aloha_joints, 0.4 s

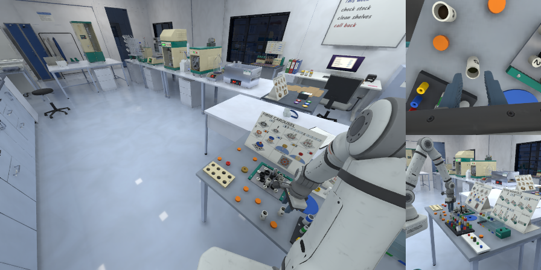R joints 18 22 133 0 26 -115, 417 -119 86, -1 0 -100, 99 12 -1, 33. Torso joints 480. Base. Camera 7 174 746, 77 22 -60, 28 -96 0
[0.320, 0.383, 2.315, -0.006, 0.448, -2.000, 0.30, 0.480, 0.000, 0.000, 0.000]

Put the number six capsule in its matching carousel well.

[0.321, 0.391, 2.322, -0.004, 0.432, -2.012, 0.30, 0.480, 0.000, 0.000, 0.000]
